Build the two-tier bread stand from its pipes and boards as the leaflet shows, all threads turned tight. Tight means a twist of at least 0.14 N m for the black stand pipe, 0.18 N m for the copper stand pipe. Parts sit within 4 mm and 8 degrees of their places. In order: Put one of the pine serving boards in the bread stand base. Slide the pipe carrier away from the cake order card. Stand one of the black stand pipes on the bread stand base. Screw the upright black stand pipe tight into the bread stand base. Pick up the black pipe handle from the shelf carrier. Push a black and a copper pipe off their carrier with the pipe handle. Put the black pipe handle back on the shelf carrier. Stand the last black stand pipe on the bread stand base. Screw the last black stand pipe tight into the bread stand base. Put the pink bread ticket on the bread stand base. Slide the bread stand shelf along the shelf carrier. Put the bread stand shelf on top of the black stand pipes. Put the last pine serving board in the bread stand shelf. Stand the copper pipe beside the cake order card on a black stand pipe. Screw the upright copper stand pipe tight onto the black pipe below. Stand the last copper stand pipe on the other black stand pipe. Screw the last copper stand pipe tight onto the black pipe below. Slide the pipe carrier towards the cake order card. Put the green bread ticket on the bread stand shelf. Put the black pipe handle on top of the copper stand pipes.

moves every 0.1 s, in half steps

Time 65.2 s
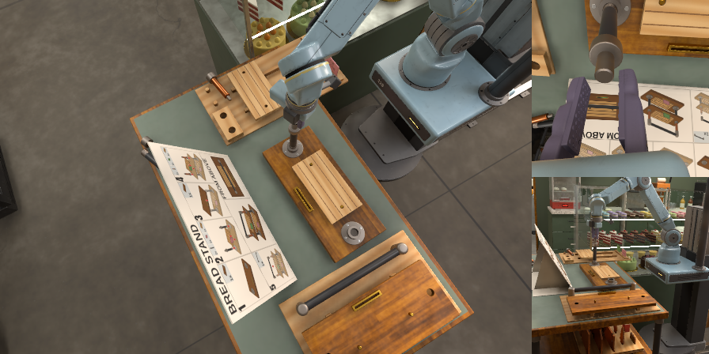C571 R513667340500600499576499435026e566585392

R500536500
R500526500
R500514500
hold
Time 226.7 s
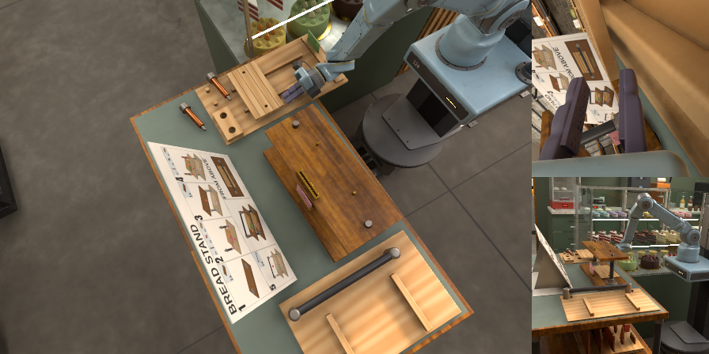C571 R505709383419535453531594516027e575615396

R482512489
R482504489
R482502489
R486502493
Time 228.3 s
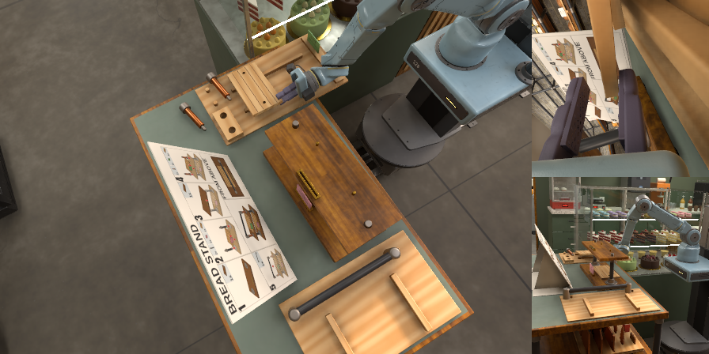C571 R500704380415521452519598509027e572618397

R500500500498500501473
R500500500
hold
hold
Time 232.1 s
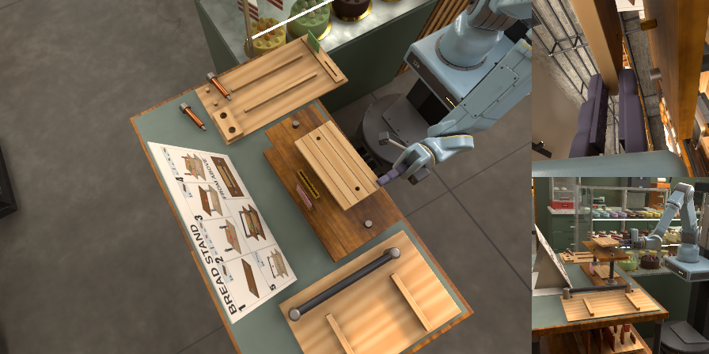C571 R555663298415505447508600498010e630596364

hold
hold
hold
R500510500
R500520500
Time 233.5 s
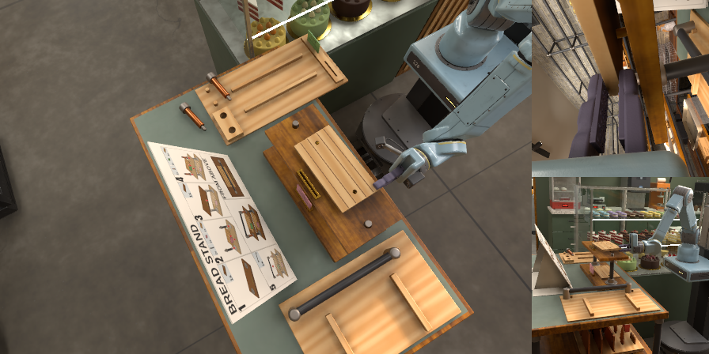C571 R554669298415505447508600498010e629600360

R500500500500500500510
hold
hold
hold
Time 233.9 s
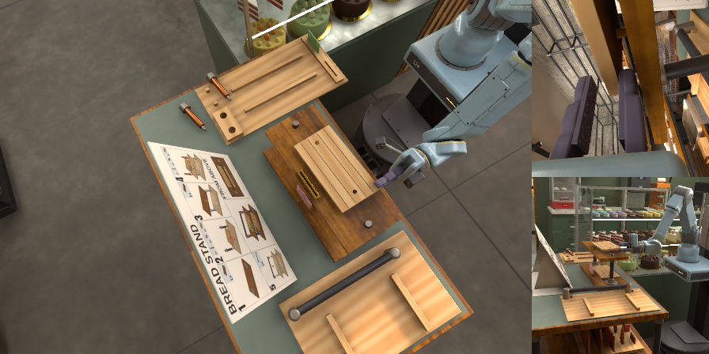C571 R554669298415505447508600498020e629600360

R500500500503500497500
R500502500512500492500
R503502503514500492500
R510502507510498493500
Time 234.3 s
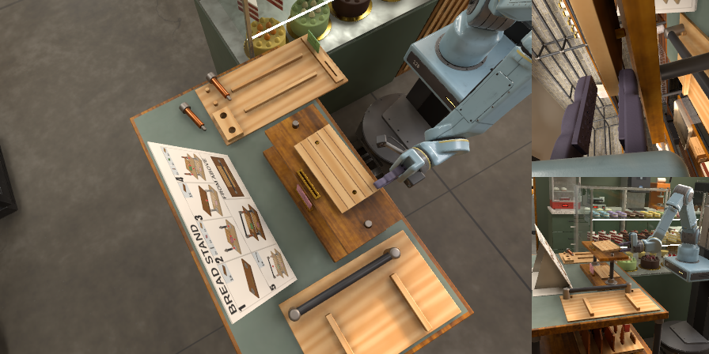C571 R555670299416512448512599504020e630598362

R515500509
R518498511502500499500
R518488511
R518472510
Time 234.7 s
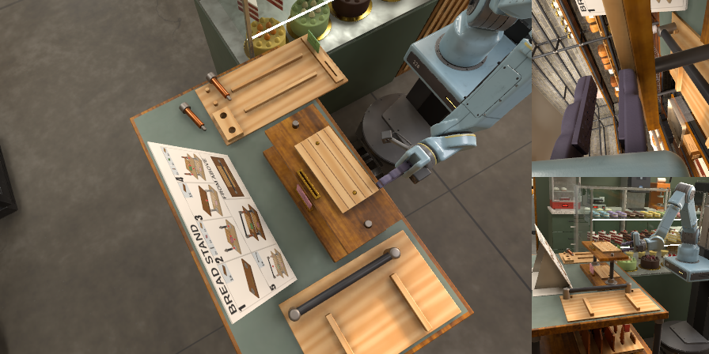C571 R558669301416515448513599507020e632595364

R515466509
R511470506
R506482504
hold
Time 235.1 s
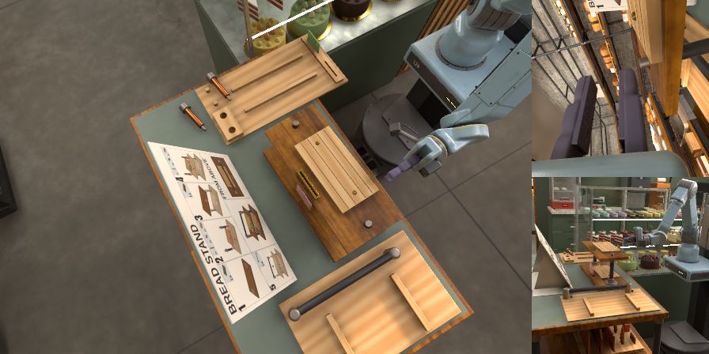C571 R561662302416515448513599507020e635591368

hold
hold
R500480500500500500515
R500460500
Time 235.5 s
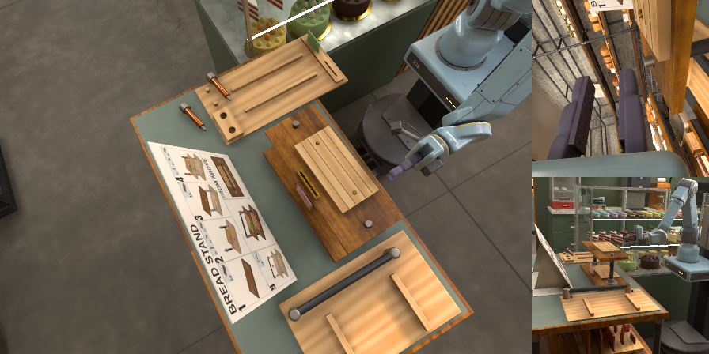C571 R561659302416515448513599507027e635590369

R503452501
R502458499
R499474498
R498492501
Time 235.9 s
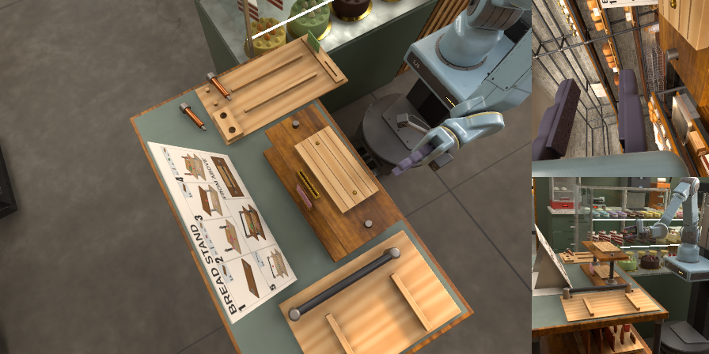C571 R561652302416515448513599507035e637586374

hold
hold
B501500500
B509500500
B522500500
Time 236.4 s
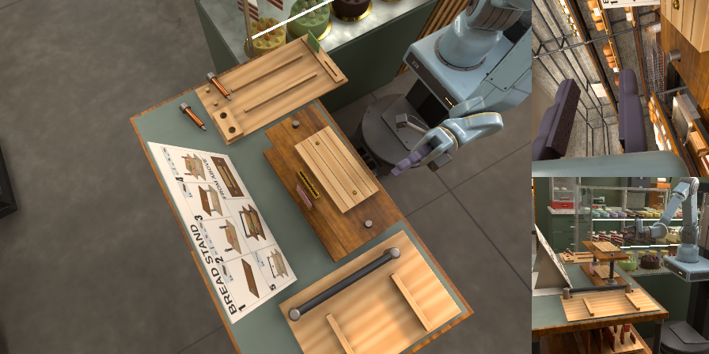C571 R559652301416514447513599507035e636586374

B536500500
B547500499
B554500499
B555500500
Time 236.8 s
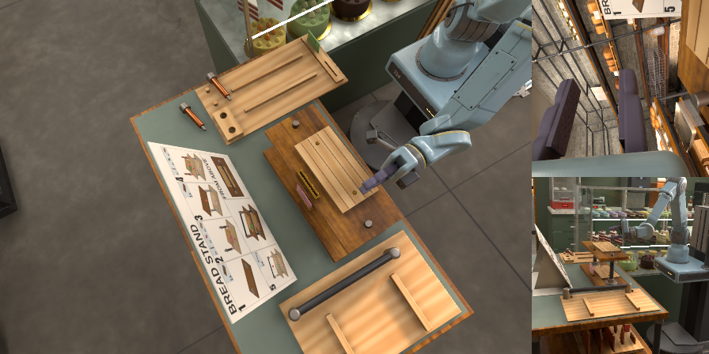C571 R540653291416515448513599507035e619586364

B549500500
B540500500
B524500499
hold
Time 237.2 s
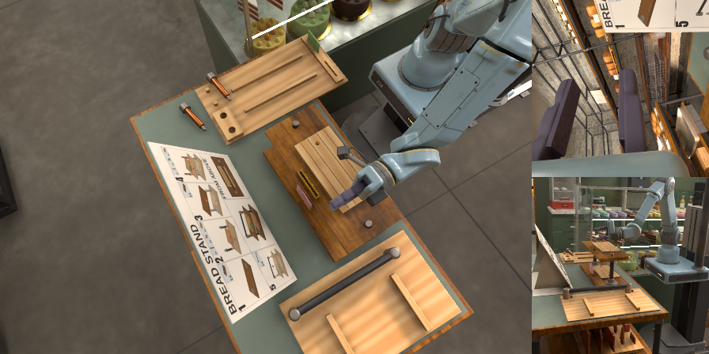C571 R527653284416515448513599507035e603586356

hold
hold
hold
hold
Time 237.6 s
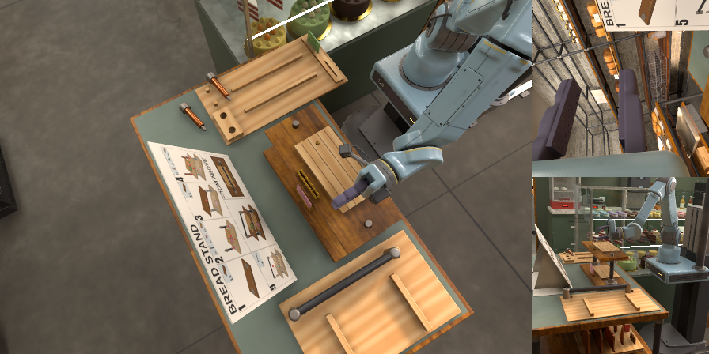C571 R528652284416515448513599507035e604586356

R490488498499498503500
R477474497499496503500
R457452497498494505500
R442434493498490510500
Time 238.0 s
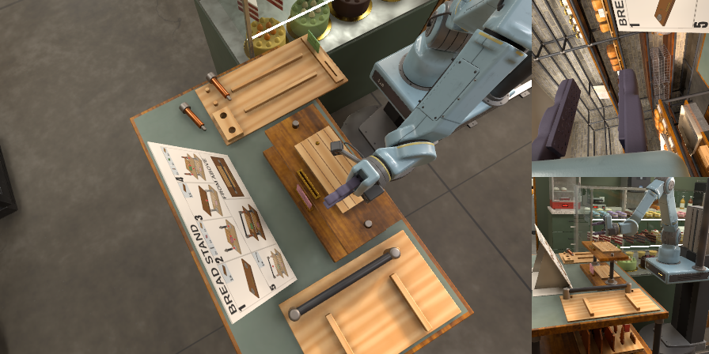C571 R521645283417511445509599506035e602585358

R431422492497488512500
R431422492497488512500
R434426495502486514500
R435434497508484518500
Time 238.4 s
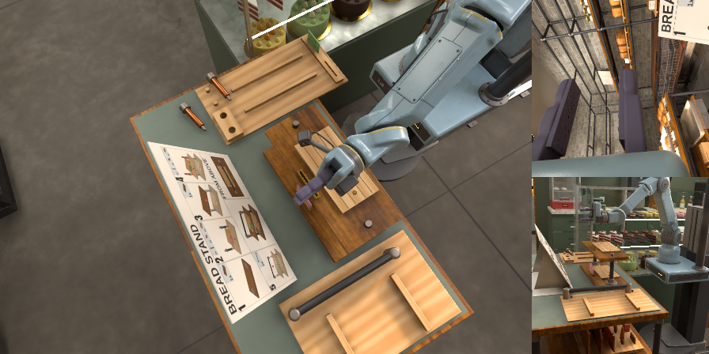C571 R506628282423503437498600507035e595584363

R435444503517480523500
R439454506524476529500
R443466510530474537500
R448480512534472542500
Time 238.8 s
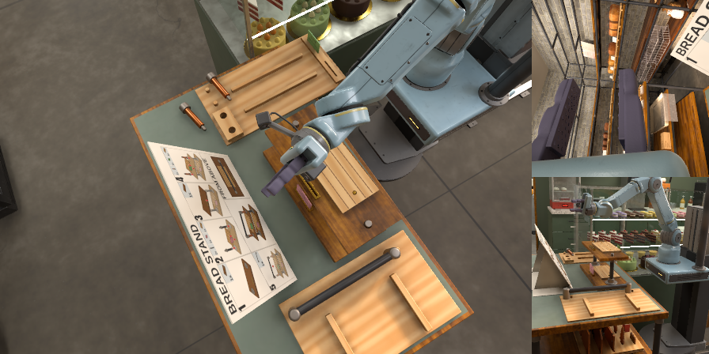C571 R493619283435498424471593523035e585585368

R451492518540468545500
R452504526541468547500
R457520535541468547500
R459536540541468543500
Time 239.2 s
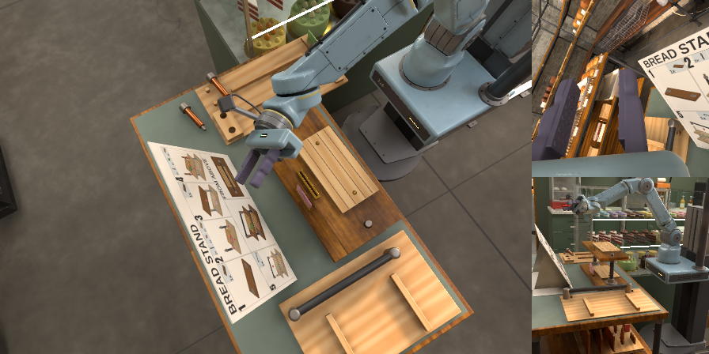C571 R484619288452502413439571535035e572589373

R462550552541468537500
R465562558539470533500
R467574563540470530500
R469580567541468528500
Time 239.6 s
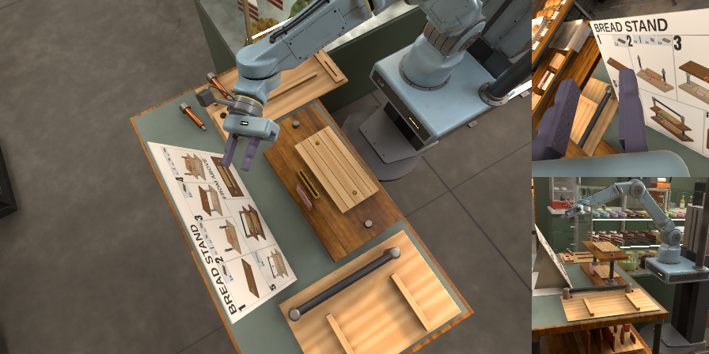C571 R474635302472522406413536534035e561594376

R469580567540470526500
R465580568541472528500
R463582569542472529500
R462578567542474529500
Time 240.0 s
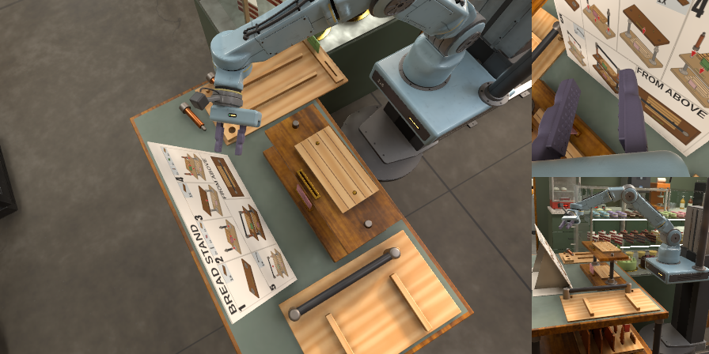C571 R466652317484545412402506521035e551603378

R459576569543476531500
R458576567544478530500
R454576569546480530500
R452576570550482532500
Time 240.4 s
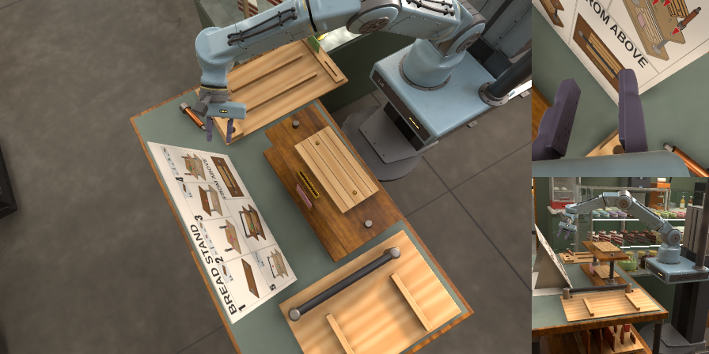C571 R456669332484569429402478501035e544612377

R451572571552482532500
R452570568553482529500
R448572570554480526500
R450570569555480524500
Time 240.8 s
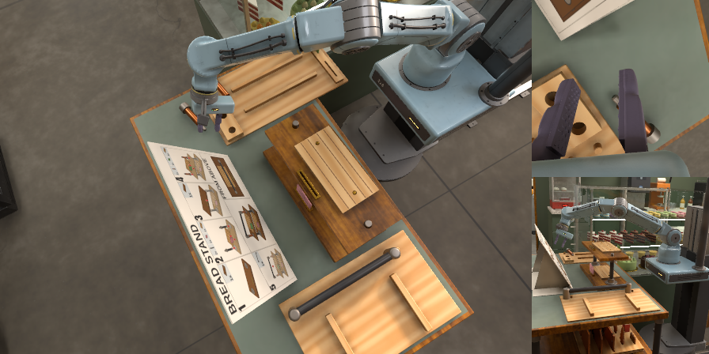C571 R445685347475587458411462475035e538623374

R451570571557478520500
R452568568556476517500
R451566571557476514500
R455562566552478509500
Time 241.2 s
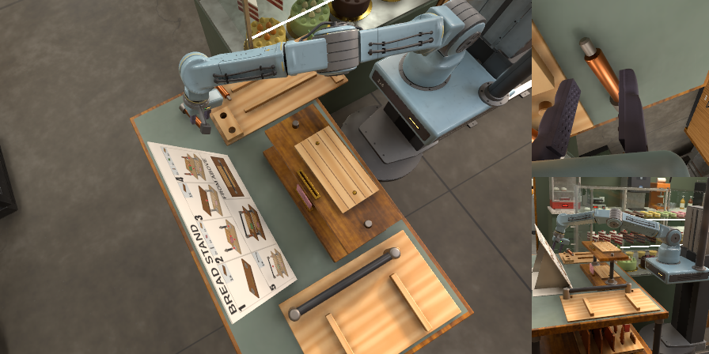C571 R434699363469595491423470444035e532640372

R467548548540484506500
R478530530526490504500
R489512514
R495504504504498500500
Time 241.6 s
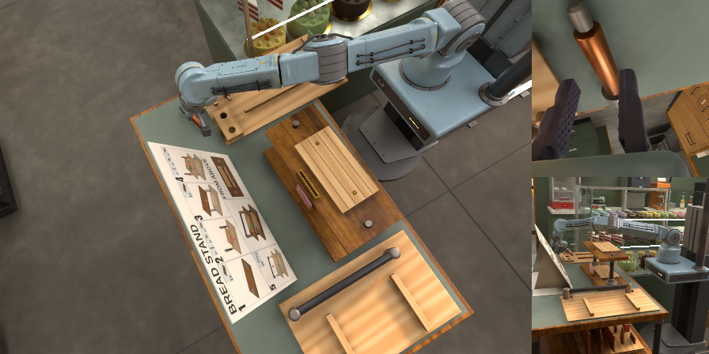C571 R430705369467594505428478435035e528651375

hold
R502500499
hold
hold
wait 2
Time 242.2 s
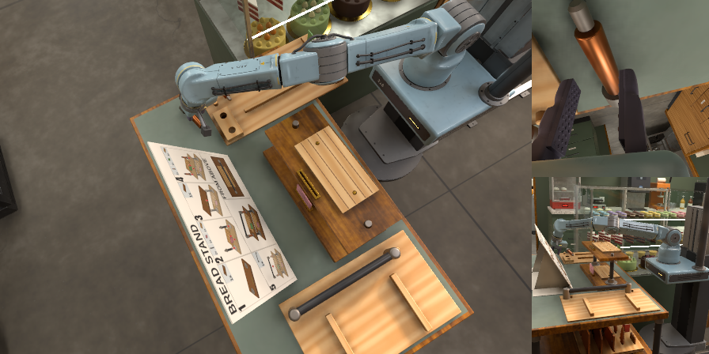C571 R430705368467594505428478434035e528651375

hold
R501500502
hold
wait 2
R505510496500500500494
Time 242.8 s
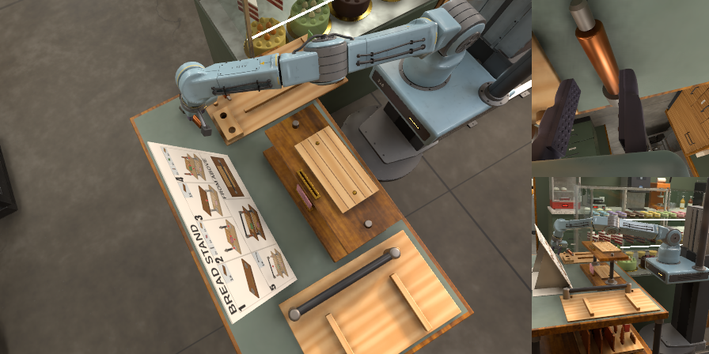C571 R430705369467594505428478434035e528651374

R507520492
R502520495
R496518502
R495516502
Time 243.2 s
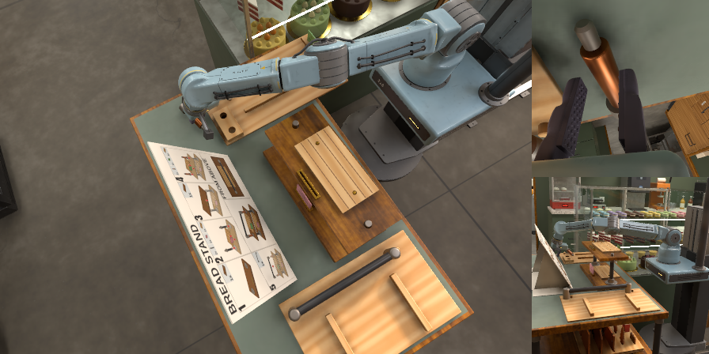C571 R431709368467594505428478434029e528652373

R496514500
R496510500
hold
R501504502
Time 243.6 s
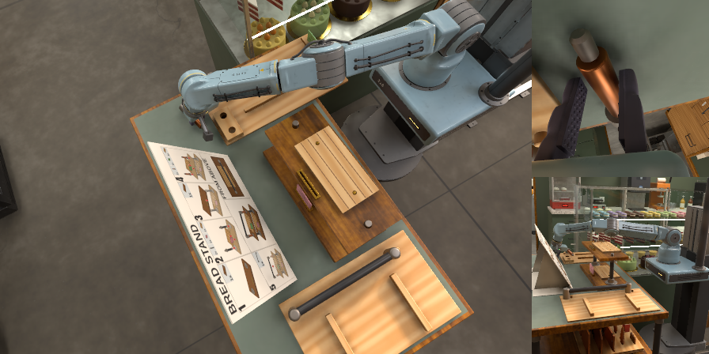C571 R430712368467594505428478434029e528655374

R503502503500500500471
hold
hold
hold
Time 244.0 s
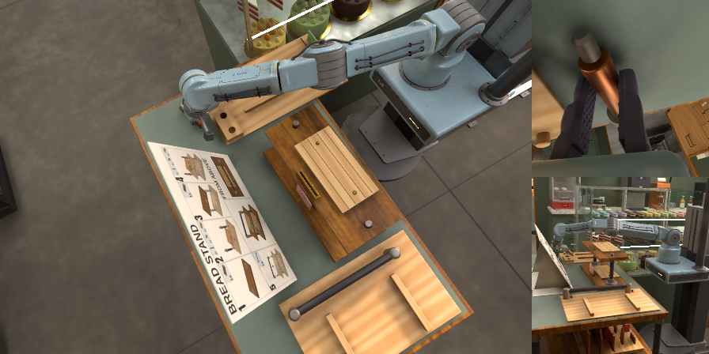C571 R431712368467594505428478434020e528654373

hold
hold
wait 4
R500492500
R503480501
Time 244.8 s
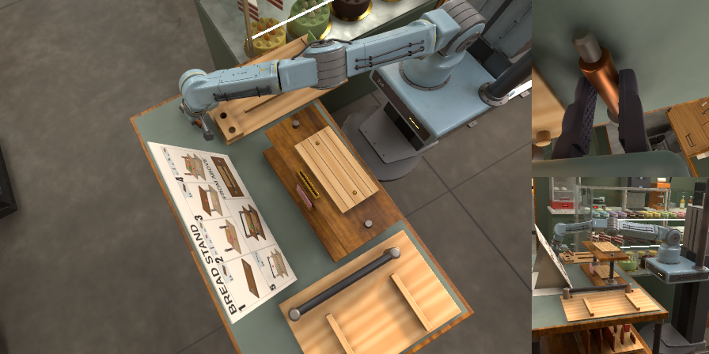C571 R431711368467594505428478434020e528654374

R506460499
R509446496498500501500
R515436489496500500500
R521434478491500495500
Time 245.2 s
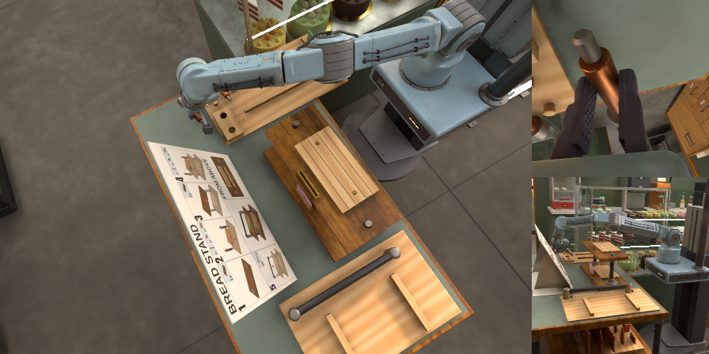C571 R433699367467595503428477435020e530646372

R530432460484500490500
R536432449478502486500
R543428435475502483500
R546428427472502482500
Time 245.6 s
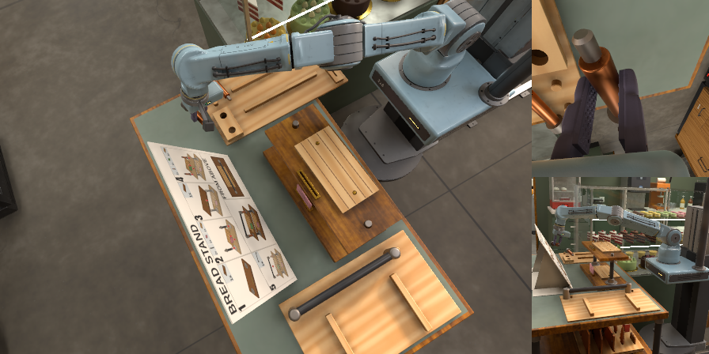C571 R442684354478597487424475440020e533636372

R550430425469502481500
R553432423469502479500
R557436422470500478500
R559442421472498477500
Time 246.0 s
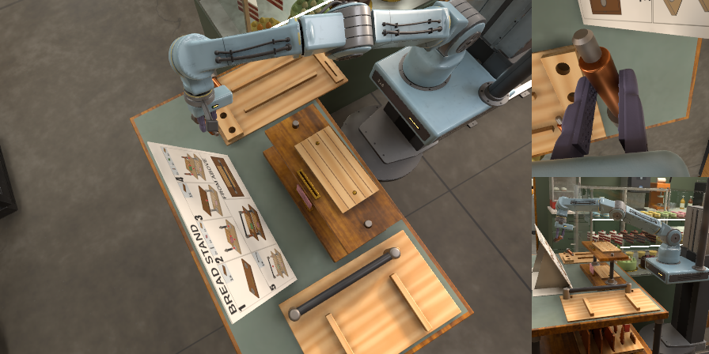C571 R454670338493594466420474446020e536628373

R563442417471498476500
R564448418474496477500
R566452418475494478500
R569456419474494477500
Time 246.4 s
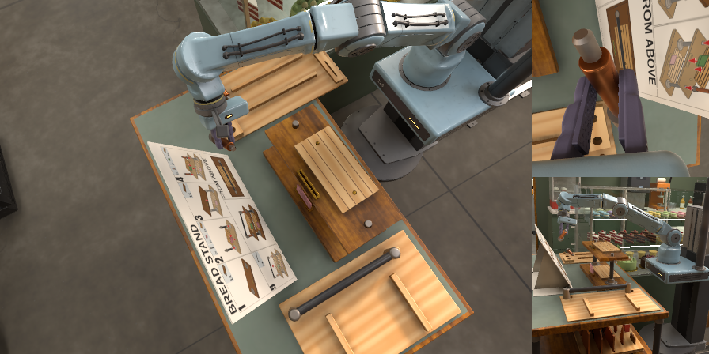C571 R468658320510585449417478448020e540623372

R573458419476494476500
R575462422476494476500
R579466423476492476500
R581468426478490475500
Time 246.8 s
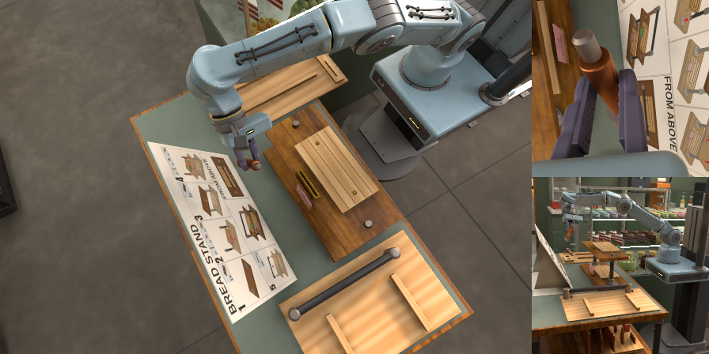C571 R485651304528572436417485447020e545617368

R583472427480488474500
R587476430480488476500
R589482436480488476500
R593486438480486476500
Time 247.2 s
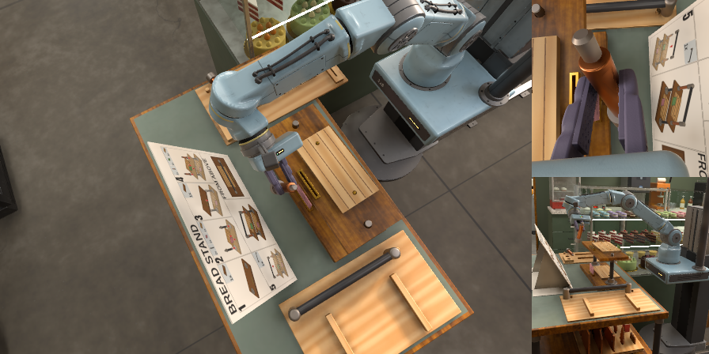C571 R505646289546555430420492441020e551612365

R595492444481484478500
R595494448483484477500
R599500451483482477500
R600504455483482477500
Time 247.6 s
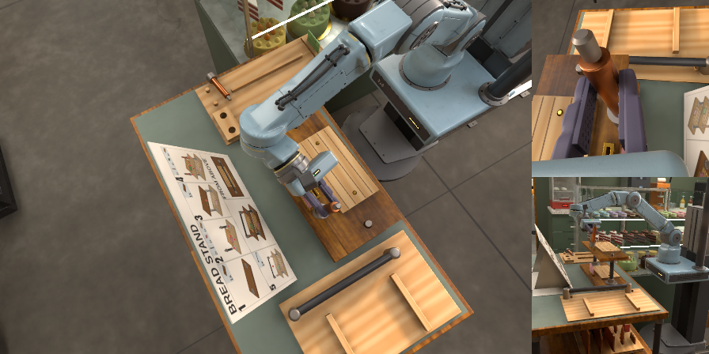C571 R526645278563537431427497432020e557608361

R598506460486482478500
R592506465486482480500
R569506473489486485500
R541504484493492490500
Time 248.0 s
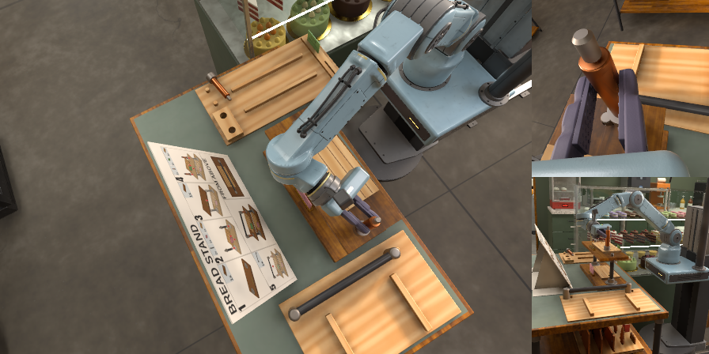C571 R544646271574522436435499424020e561608358

R519500494
hold
hold
hold
R503502507
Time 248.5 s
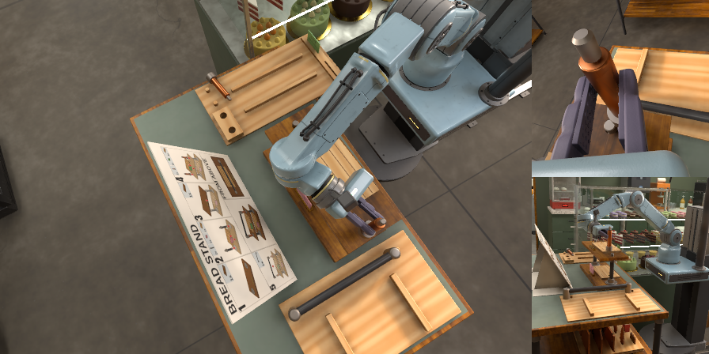C571 R545647271575521437435500424020e561608357

R511502515
R516506521499500498500
R517510523501500497500
R509514516
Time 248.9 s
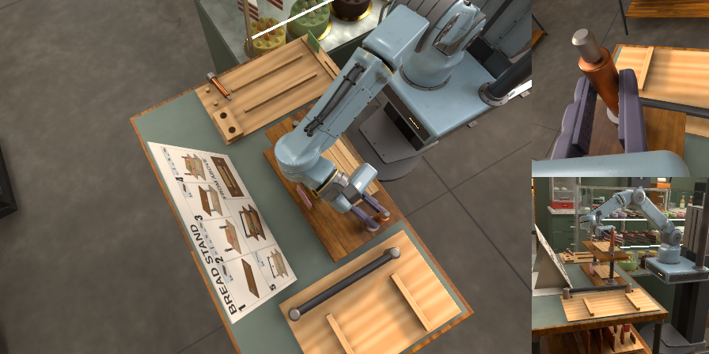C571 R548648275575520436435501424020e563604359

R502512505
R500508500
hold
hold
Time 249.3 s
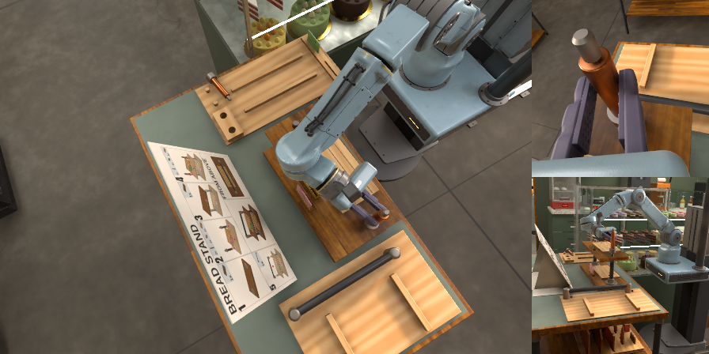C571 R549650276575520437435501424020e563604359

R500502500
R500506500
R500508500
R502508499
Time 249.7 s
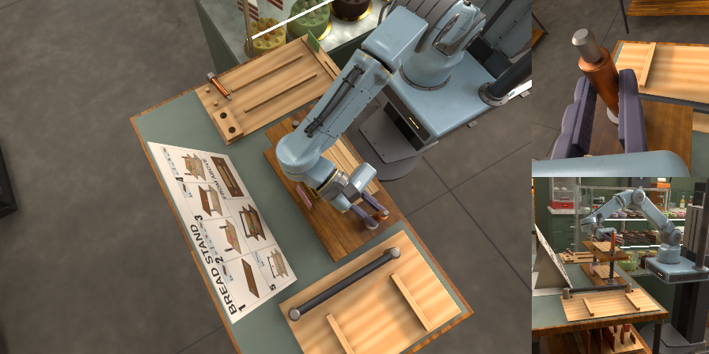C571 R549651276575520437435501424020e562605359

R502508499
R500508500
R500508500
R501508502
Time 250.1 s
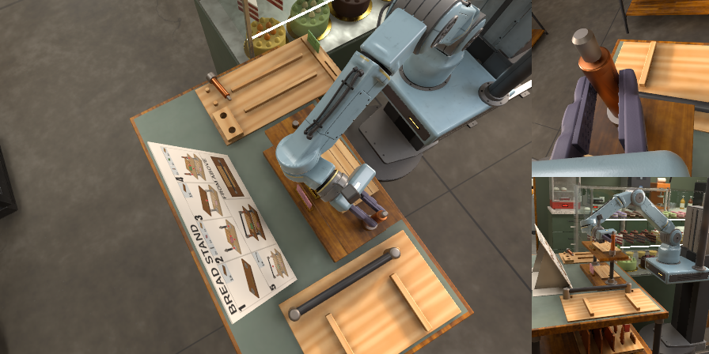C571 R549653276575520437435501424020e562606359

R500500500
hold
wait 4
R502500499500500500512
hold
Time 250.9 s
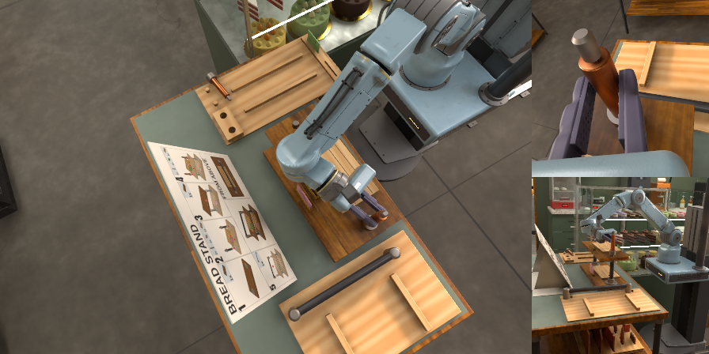C571 R549653276575520437435501424025e562605359

hold
hold
R500500500
R497498499501500502500
R492498501500498511500
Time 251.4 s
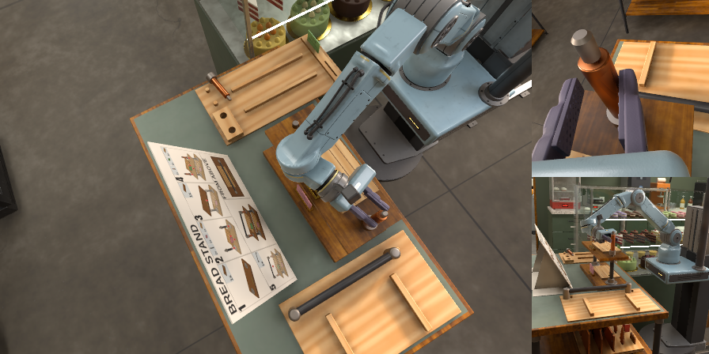C571 R549652275575520437435501424032e562605359

R481498511503494531500
R475494518505490550500
R478480519506484561500
R486462513507480565500
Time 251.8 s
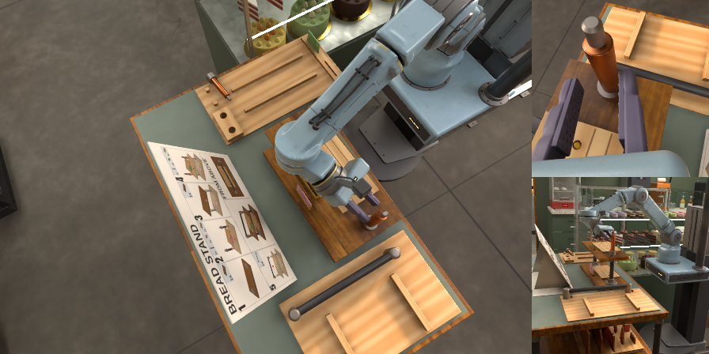C571 R544650278568546443444482419032e568601358

R497444503510476566500
R505430498513470569500
R514428492517466567500
R520434486520462563500
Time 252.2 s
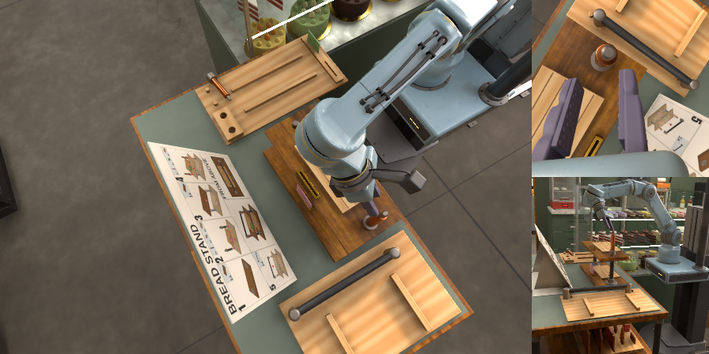C571 R545637278547579461477469408032e579596355

R529446482523458560500
R529474481525458557500
R522516486528456553500
R516548491529462544500
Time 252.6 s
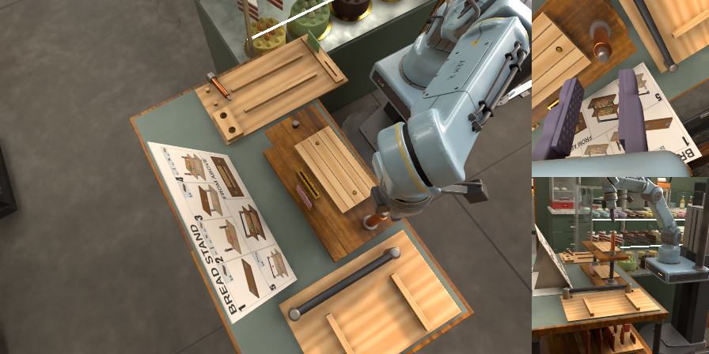C571 R550632275515598488519485403032e589599346

R508556494520474530500
R504554498512484517500
R500548500
R500544500503498501500
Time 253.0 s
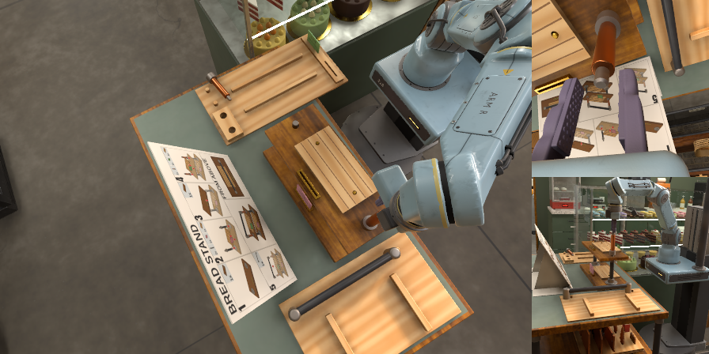C571 R551643275501600499534499406032e596600342

R500542500
R500540500
R501538502
R500532500
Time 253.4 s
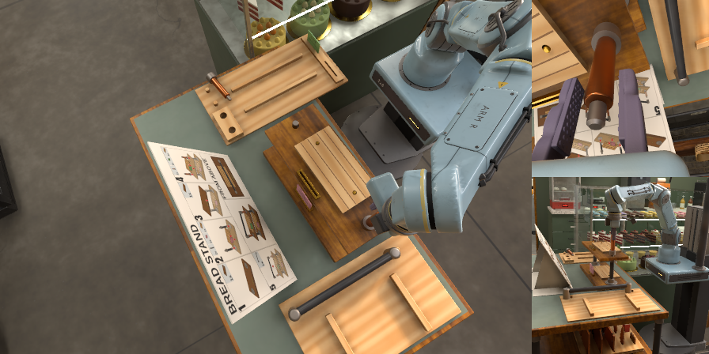C571 R551652275501600499534499406032e598600341

R500522500
R500514500
hold
hold
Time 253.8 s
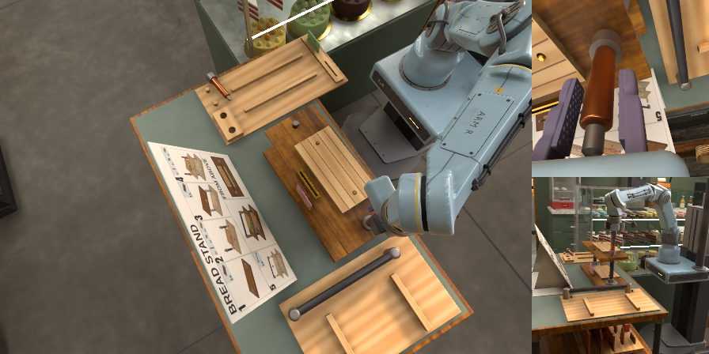C571 R551655275501600499534499406032e598601341

R498500505500500500497
R498500510500500500468
R499498507
hold
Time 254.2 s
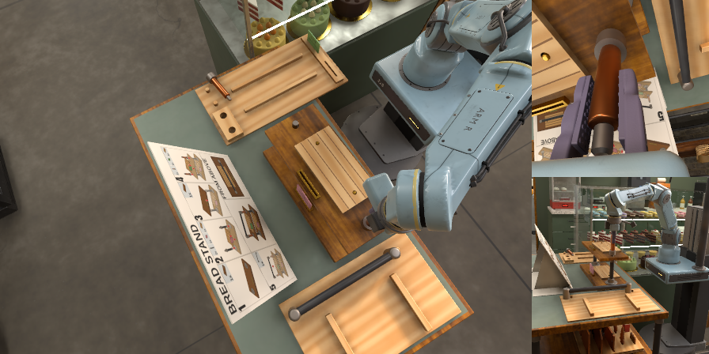C571 R551656276501600499534499406020e599600342

hold
R500498500500508500500
R496498500500544500500
R493498499500582500500
